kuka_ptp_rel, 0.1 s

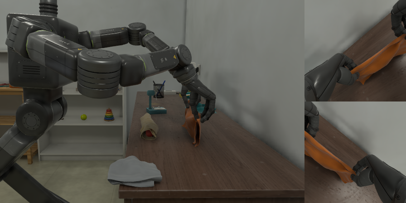R joints 71 41 -69 95 52 -73 49, 568 -175 900, -8 4 -100, 99 7 -7, 0, tips 17 40 123, 21 55 125, 4 54 125, -13 49 122, -27 51 109. L joints 105 17 -118 86 71 -51 77, 570 23 900, -8 -5 -100, -99 10 8, 0, tips 16 -41 122, 21 -56 125, 4 -55 124, -12 -52 121, -28 -54 109. Torso joints 278. Base. Camera 374 -993 1108, 4 98 -18, 100 -3 1

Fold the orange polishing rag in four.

R: PTP_REL {A1 0.12, A2 -0.97, A3 -0.09, A4 -2.21, A5 1.01, A6 -0.07, A7 -1.33}
L: PTP_REL {A1 -0.84, A2 -0.57, A3 0.36, A4 -2.20, A5 1.78, A6 0.05, A7 -2.43}
